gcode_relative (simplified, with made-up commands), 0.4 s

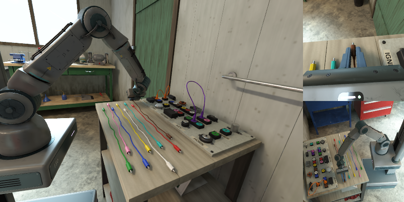R 485 371 32, -18 75 -63, 97 23 1, 12. Base. Camera 386 -521 318, 24 92 -31, 97 -24 7

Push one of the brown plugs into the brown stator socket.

G91 G1 X12.5 Y-21.1 Z49.0 A-8.0 B-8.5 C7.5 S0.0
